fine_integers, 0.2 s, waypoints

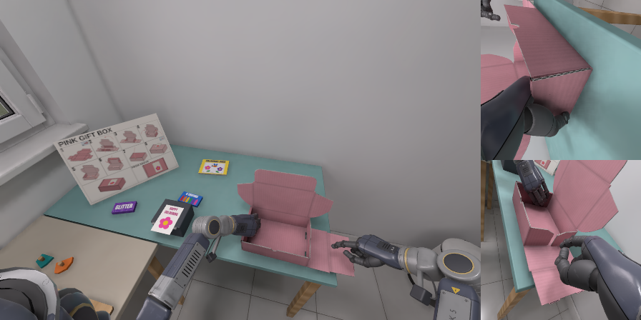R 401 -289 828, 0 20 -98, 69 71 15, 0, tips 32 78 95, 28 110 121, 5 40 64, -10 37 59, -22 38 54. L 517 57 753, 71 2 -70, 6 99 9, 4, tips 19 -47 122, 20 -66 124, 3 -65 124, -12 -65 120, -27 -66 109. Base. Camera 111 13 1449, 74 13 -66, 17 -99 0
40114,-28900,82786,-11390,-28317,-2904,0,3219,7793,9469,2833,10981,12138,549,4045,6358,-1018,3733,5882,-2203,3753,5445,51663,5735,75322,1077,23501,754,365,1882,-4678,12182,1981,-6563,12392,335,-6523,12445,-1196,-6452,12027,-2698,-6616,10904,0,0,0

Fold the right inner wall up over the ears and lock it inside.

40544,-34150,80391,-11175,-29568,-4735,0,3216,7783,9477,2826,10977,12142,551,4047,6350,-1023,3740,5857,-2216,3668,5519,51847,5628,74283,1146,23307,750,0,1960,-7135,10786,2004,-5190,11959,390,-5880,12236,-1167,-6238,11958,-2704,-6648,10896,-7,2,-3
